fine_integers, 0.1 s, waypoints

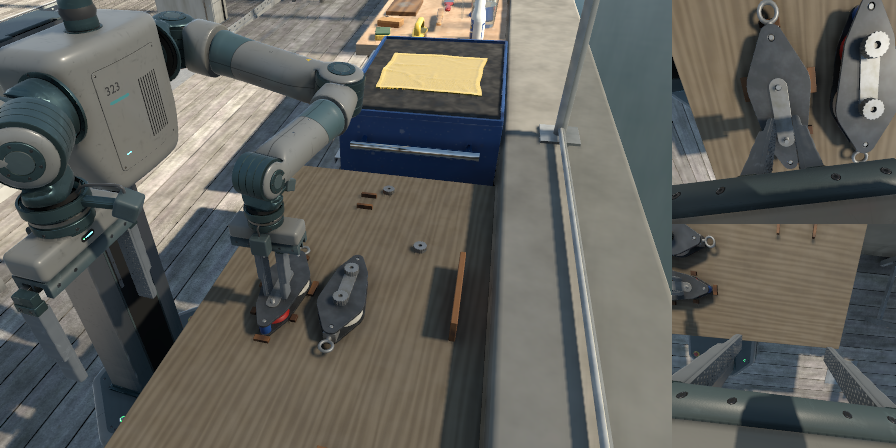R 409 -470 263, 0 0 -100, 0 -100 0, 128. L 467 -153 44, 0 0 -100, 100 5 0, 25. Base. Camera 834 -784 739, -28 75 -60, 95 32 -4
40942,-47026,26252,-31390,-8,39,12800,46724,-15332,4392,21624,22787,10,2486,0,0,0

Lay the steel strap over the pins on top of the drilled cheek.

40995,-47016,26225,-31399,-9,22,12800,46726,-15354,4313,21680,22812,-11,23,6,-32,-8
